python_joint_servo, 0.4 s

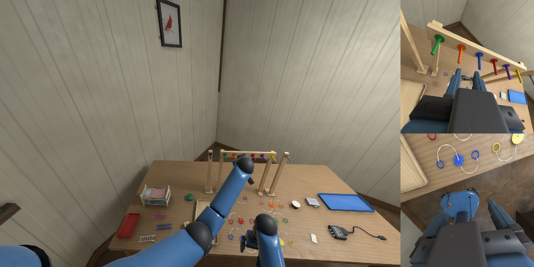R joints -7 2 113 0 -115 7, 428 -171 981, 0 0 -100, 0 -100 0, 94. L joints -31 45 72 -23 -68 47, 757 -100 1213, 80 -6 -60, 15 -95 29, 29. Torso joints 802. Camera 119 17 1753, 85 17 -50, 20 -98 0
right.servo_j([-0.128, 0.029, 1.979, -0.001, -2.008, 0.128])
right.gripper.move(0.094)
left.servo_j([-0.544, 0.787, 1.254, -0.403, -1.195, 0.821])
left.gripper.move(0.029)
torso.move(0.802)

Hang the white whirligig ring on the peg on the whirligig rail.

right.servo_j([-0.129, 0.028, 1.980, 0.000, -2.008, 0.128])
left.servo_j([-0.581, 0.876, 1.078, -0.443, -1.125, 0.893])
left.gripper.move(0.000)
